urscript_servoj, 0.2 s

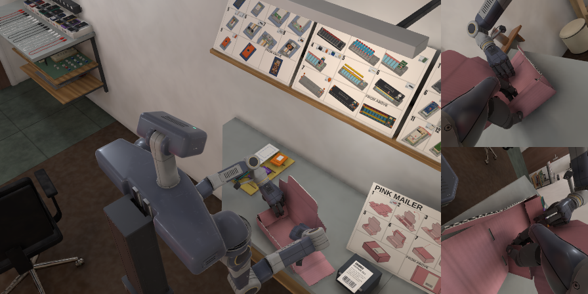R joints -6 16 19 81 34 -87 -119, 498 -155 22, 44 -1 -90, -13 99 -7, 0, tips 27 49 120, 20 59 126, 4 54 124, -12 51 122, -27 54 109. L joints 2 30 -10 62 54 -83 -100, 517 24 45, 20 -23 -95, 19 96 -19, 28, tips 15 -26 124, 24 -69 125, 6 -68 125, -10 -41 62, -22 -40 56. Torso joints 696. Base. Camera -369 -809 1545, 44 59 -68, 78 -63 -5
servoj([-0.1104, 0.2846, 0.3339, 1.4072, 0.5950, -1.5138, -2.0746]) # right
rq_move(255) # right
set_thumb([0.027, 0.049, 0.120]) # right
set_index([0.020, 0.059, 0.126]) # right
set_middle([0.004, 0.054, 0.124]) # right
set_ring([-0.012, 0.051, 0.122]) # right
set_little([-0.027, 0.054, 0.109]) # right
servoj([0.0293, 0.5217, -0.1725, 1.0873, 0.9424, -1.4483, -1.7401]) # left
rq_move(181) # left
set_thumb([0.015, -0.026, 0.124]) # left
set_index([0.024, -0.069, 0.125]) # left
set_middle([0.006, -0.068, 0.125]) # left
set_ring([-0.010, -0.041, 0.062]) # left
set_little([-0.022, -0.040, 0.056]) # left
set_torso([0.696])
set_base([0.000, 0.000, 0.0000])

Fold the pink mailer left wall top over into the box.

servoj([-0.1094, 0.2858, 0.3343, 1.4020, 0.5951, -1.5103, -2.0788]) # right
set_thumb([0.017, 0.053, 0.120]) # right
set_index([0.021, 0.051, 0.124]) # right
servoj([0.0294, 0.5237, -0.1717, 1.0622, 0.9471, -1.4417, -1.7592]) # left
set_thumb([0.015, -0.027, 0.124]) # left
set_index([0.023, -0.069, 0.125]) # left
set_ring([-0.010, -0.041, 0.064]) # left
set_little([-0.022, -0.040, 0.057]) # left
